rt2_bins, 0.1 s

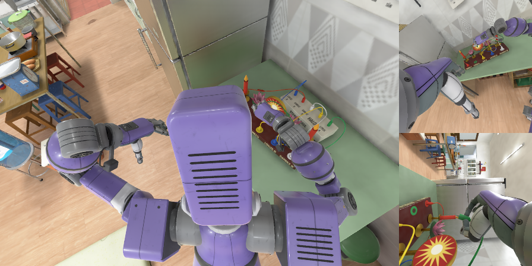R 551 -152 233, 85 -11 -51, 32 89 33, 1, tips 17 35 106, 20 57 108, 6 45 62, -10 43 56. L 268 217 429, 0 0 -100, -82 57 0, 96, tips 15 12 123, 21 -106 124, 4 -106 125, -13 -107 122. Base. Camera 28 -32 924, 49 19 -85, 8 -98 -17

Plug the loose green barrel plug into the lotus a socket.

0 137 134 122 119 127 116 255 129 128 128 128 128 128 128 128 128 128 128 128 128 128 128 128 128 128 0 128 128 128 128 128 128 128 128 128 128 128 128 128 128 128
